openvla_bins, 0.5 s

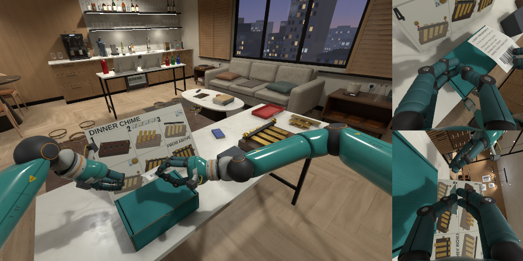R -104 130 548, -95 11 28, -20 -94 -29, 0, tips 0 -8 145, 12 5 147, -12 6 147. L -236 163 543, 34 50 80, 93 -28 -23, 0, tips 0 4 145, 12 -6 146, -12 -4 147. Base. Camera 1366, -4 -87 -49

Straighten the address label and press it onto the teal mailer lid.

121 171 140 116 132 120 0 128 128 128 128 128 128 128 128 128 140 134 144 128 128 128 0 128 128 128 128 128 128 128 128 128 128 128 128
